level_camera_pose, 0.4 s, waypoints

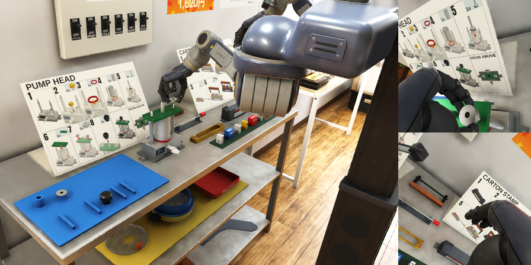R 205 292 1255, 0 100 0, -78 0 63, 96, tips 15 -12 123, 21 106 124, 4 106 125, -13 107 122, -28 104 102. L -59 460 1129, 0 100 -1, 100 0 -8, 22, tips 15 -26 124, 24 -63 126, 6 -63 125, -10 -43 56, -22 -42 51. Base. Camera 643, 3 46 89, 100 -7 0
R551573564500600500422500563096t500500500i500500500m500500500r500500500l500500500 L485615532500600499600500492022t500500500i500500500m500500500r500500500l500500500 B500500500

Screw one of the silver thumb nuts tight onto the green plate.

L485617532500600500600500491007t502488497i499506498m500505498
